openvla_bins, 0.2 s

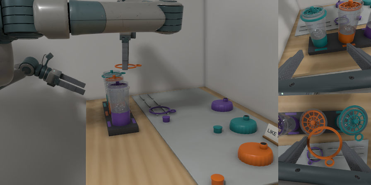R -62 -126 1208, -2 96 27, -1 -27 96, 99. L -275 -21 1275, 88 39 27, 18 25 -95, 128. Base. Camera 427, -7 -96 -26

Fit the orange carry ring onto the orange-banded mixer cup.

109 137 113 126 107 126 190 128 128 128 128 128 128 255 128 128 128
